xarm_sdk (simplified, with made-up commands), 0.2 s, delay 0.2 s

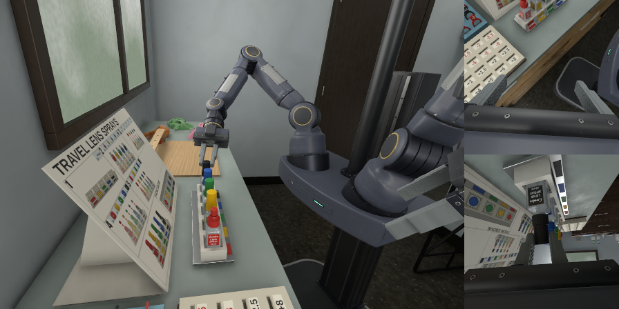R 484 -110 124, 38 74 -55, -89 46 0, 23. L 336 351 234, 27 -52 -81, -89 -46 0, 110. Base. Camera 678 508 410, -38 -85 -37, -92 39 6
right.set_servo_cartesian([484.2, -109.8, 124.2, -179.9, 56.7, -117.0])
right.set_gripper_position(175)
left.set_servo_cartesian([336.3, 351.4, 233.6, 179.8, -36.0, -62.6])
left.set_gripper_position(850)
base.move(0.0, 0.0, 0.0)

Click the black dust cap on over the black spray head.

right.set_servo_cartesian([483.8, -110.5, 129.8, -179.8, 55.8, -117.0])
right.set_gripper_position(105)
left.set_servo_cartesian([336.8, 351.3, 234.0, 179.9, -36.1, -62.7])
base.move(0.2, -0.1, 0.0)
